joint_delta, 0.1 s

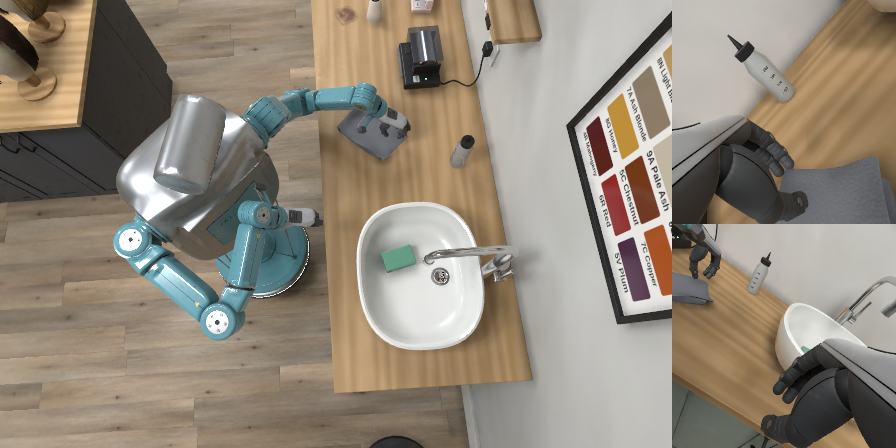R joints 89 4 -78 125 54 -89 78, 312 116 1046, -7 12 -99, 76 65 2, 25, tips 15 26 124, 21 66 125, 4 67 125. L joints -17 34 54 126 38 -91 17, 297 564 937, 0 2 -100, -80 -59 -1, 29, tips 16 -25 124, 21 -69 125, 4 -71 125. Torso joints 305. Camera 671 -85 2260, -22 20 -95, 75 66 -4

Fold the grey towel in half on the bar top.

R500500500500500500500501t500500500i500500500m500500500 L528503457517422458596505t499504501i500497501m500499500
